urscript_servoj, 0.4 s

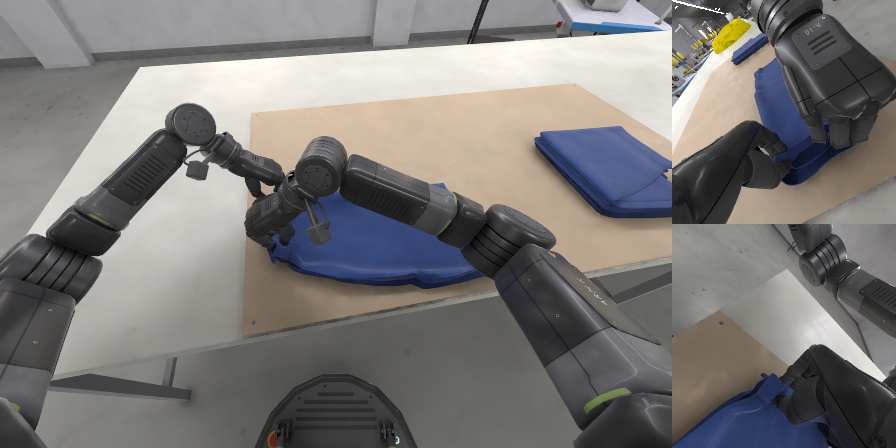R joints 74 10 -69 94 78 -70 -25, 421 127 29, 8 3 -100, -17 98 1, 0, tips 13 32 123, 21 46 124, 3 46 125, -13 48 121, -28 49 109. L joints 69 37 -51 84 92 -83 -41, 531 150 29, -10 0 -100, -18 98 2, 0, tips 16 -49 121, 21 -60 125, 4 -59 124, -13 -56 122, -27 -59 110. Torso joints 201. Base. Head 0 45. Camera 143 2 471, 60 0 -80, 0 -100 0
servoj([1.2968, 0.1699, -1.2082, 1.6456, 1.3591, -1.2262, -0.4386]) # right
rq_move(255) # right
set_thumb([0.013, 0.032, 0.123]) # right
set_index([0.021, 0.046, 0.124]) # right
set_middle([0.003, 0.046, 0.125]) # right
set_ring([-0.013, 0.048, 0.121]) # right
set_little([-0.028, 0.049, 0.109]) # right
servoj([1.2031, 0.6432, -0.8883, 1.4596, 1.6055, -1.4457, -0.7075]) # left
rq_move(255) # left
set_thumb([0.016, -0.049, 0.121]) # left
set_index([0.021, -0.060, 0.125]) # left
set_middle([0.004, -0.059, 0.124]) # left
set_ring([-0.013, -0.056, 0.122]) # left
set_little([-0.027, -0.059, 0.110]) # left
set_torso([0.201])
set_base([0.000, 0.000, 0.0000])
set_head([-0.0016, 0.7837])

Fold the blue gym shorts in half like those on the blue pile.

servoj([1.3328, 0.2062, -1.1458, 1.6933, 1.4166, -1.2585, -0.4271]) # right
set_thumb([0.018, 0.063, 0.110]) # right
set_index([0.019, 0.031, 0.116]) # right
set_middle([0.005, 0.038, 0.120]) # right
set_ring([-0.013, 0.048, 0.122]) # right
servoj([1.2893, 0.6035, -0.8936, 1.4578, 1.5997, -1.5174, -0.6288]) # left
set_thumb([0.019, -0.070, 0.109]) # left
set_index([0.020, -0.045, 0.119]) # left
set_middle([0.004, -0.055, 0.122]) # left
set_ring([-0.012, -0.057, 0.122]) # left
set_little([-0.028, -0.059, 0.109]) # left
set_base([0.000, 0.000, -0.0002])
